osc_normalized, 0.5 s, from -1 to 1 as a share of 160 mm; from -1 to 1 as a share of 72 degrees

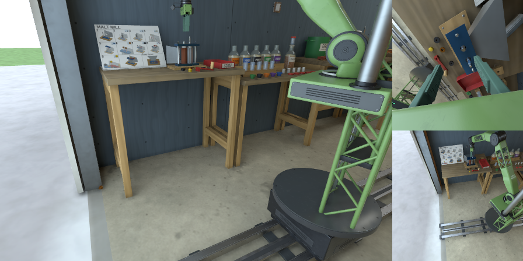R 950 87 1036, 0 0 -100, 86 -50 0, 71. Base. Camera -192 1126 1018, 65 -65 -40, -70 -71 1

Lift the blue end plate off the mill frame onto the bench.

[0.081, -0.116, -0.332, 0.003, 0.002, 0.151, -0.36, 0.000, 0.000, 0.000]
